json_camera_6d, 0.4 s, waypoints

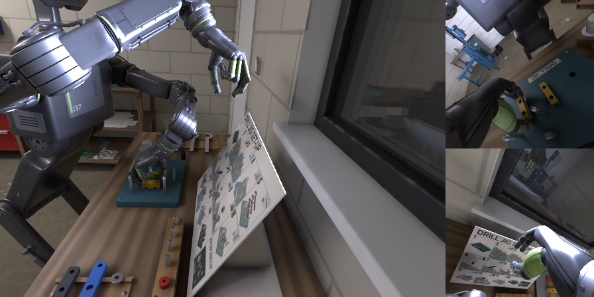R 10 -143 597, -6 90 43, 97 15 -18, 29, tips 15 25 124, 24 69 125, 6 69 125, -10 40 66, -21 39 60. L -227 101 769, -5 90 43, 100 2 7, 52, tips 16 -13 124, 24 -80 125, 7 -80 125, -10 -43 56, -22 -42 51. Base. Camera 478, 6 -90 -43
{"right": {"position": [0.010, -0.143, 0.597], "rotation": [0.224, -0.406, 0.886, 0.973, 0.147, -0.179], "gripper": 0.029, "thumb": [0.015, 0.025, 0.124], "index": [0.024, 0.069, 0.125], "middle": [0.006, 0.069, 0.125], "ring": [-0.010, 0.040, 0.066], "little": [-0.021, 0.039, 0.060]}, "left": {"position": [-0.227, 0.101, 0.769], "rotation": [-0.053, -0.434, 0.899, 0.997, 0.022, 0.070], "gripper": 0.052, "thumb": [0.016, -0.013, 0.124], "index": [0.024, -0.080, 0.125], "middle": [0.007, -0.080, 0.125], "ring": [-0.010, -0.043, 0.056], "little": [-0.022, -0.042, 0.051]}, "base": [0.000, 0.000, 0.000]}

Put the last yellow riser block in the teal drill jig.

{"right": {"position": [0.010, -0.144, 0.597], "rotation": [0.224, -0.406, 0.886, 0.973, 0.147, -0.179], "gripper": 0.029, "thumb": [0.015, 0.024, 0.124], "index": [0.024, 0.069, 0.125], "middle": [0.006, 0.069, 0.125], "ring": [-0.010, 0.041, 0.066], "little": [-0.021, 0.039, 0.059]}, "left": {"position": [-0.228, 0.101, 0.769], "rotation": [-0.050, -0.425, 0.904, 0.997, 0.029, 0.068], "gripper": 0.037, "thumb": [0.016, -0.023, 0.123], "index": [0.023, -0.075, 0.125], "middle": [0.006, -0.075, 0.124], "ring": [-0.010, -0.043, 0.056], "little": [-0.021, -0.042, 0.051]}, "base": [0.000, 0.000, 0.000]}
